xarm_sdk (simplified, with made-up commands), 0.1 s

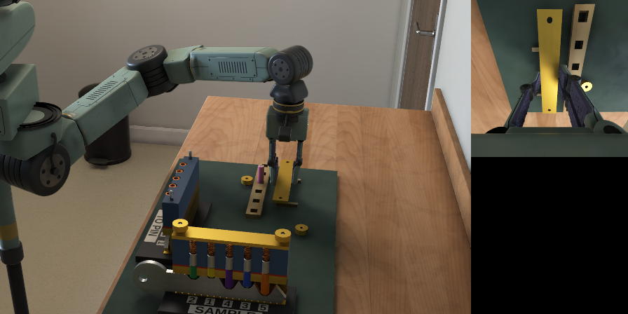R 737 87 66, 0 0 -100, -99 16 0, 31. Base. Camera 616 -1220 744, 1 90 -44, 100 0 2
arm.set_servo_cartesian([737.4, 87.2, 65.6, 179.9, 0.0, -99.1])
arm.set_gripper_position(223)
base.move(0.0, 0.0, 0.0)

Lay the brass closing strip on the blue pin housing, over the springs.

arm.set_servo_cartesian([706.6, 63.7, 99.3, 179.9, 0.0, -99.1])
arm.set_gripper_position(154)
base.move(-0.1, 0.1, 0.0)
